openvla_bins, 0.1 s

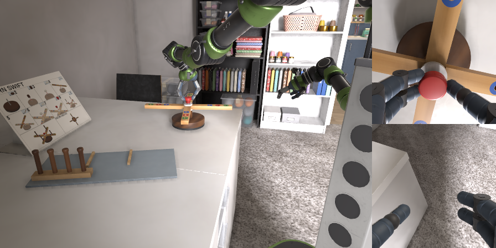R 503 -141 1319, -17 40 90, 97 -10 22, 59, tips 0 -39 145, 12 37 146, -12 37 146. L 11 -133 1319, 1 93 37, 100 -3 4, 26, tips 0 22 144, 12 -20 146, -12 -22 146. Base. Camera 511, -1 -93 -37

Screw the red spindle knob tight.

128 128 128 128 128 128 121 128 128 128 128 128 128 128 128 128 128 128 128 128 127 128 22 128 132 130 128 124 129 128 124 130 128 128 128
